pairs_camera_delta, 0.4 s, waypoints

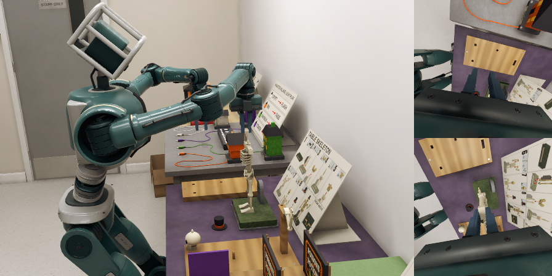R 141 -32 1638, 5 96 29, 99 -7 7, 13. L -23 -44 1848, 5 95 29, 99 -7 8, 25. Base. Camera 775, -5 -95 -30

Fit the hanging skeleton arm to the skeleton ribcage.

R: position x=-2 y=+5 z=+1 rotation rx=+0.0 ry=-0.1 rz=+0.2 grip=-13 | L: position x=+1 y=+0 z=+0 rotation rx=+0.0 ry=+0.0 rz=+0.1 | base forward=+0 left=+0 turn_left=+0.0
